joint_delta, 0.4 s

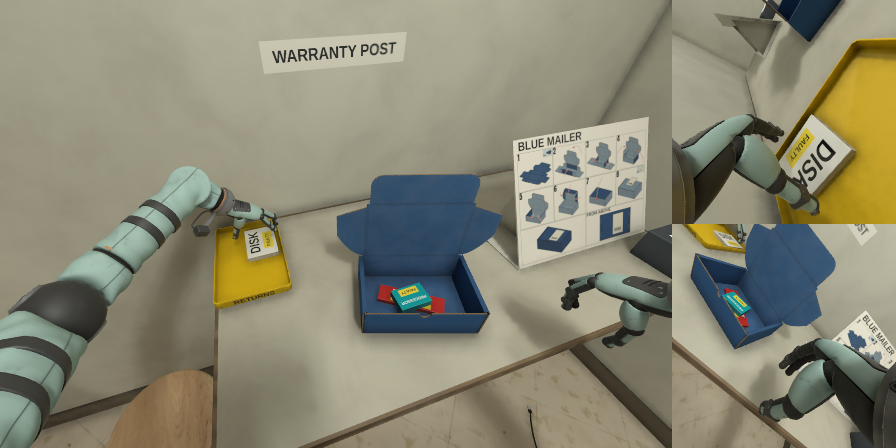R joints 18 91 -3 127 97 -68 43, 440 -318 143, 0 0 -100, 93 38 0, 48, tips 12 9 105, 18 70 105, 3 70 105. L joints 63 47 -30 55 105 -77 -40, 675 302 53, 21 11 -97, -45 89 0, 81, tips 12 11 103, 18 -89 104, 3 -89 105. Torso joints 209. Base. Head 8 30. Camera 172 12 520, 76 12 -64, 13 -99 -2

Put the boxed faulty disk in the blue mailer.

R499500500500500500500499t500500500i500500500m500500500 L494477502465485527461500t500500500i500500500m500500500 B500500500 E499500
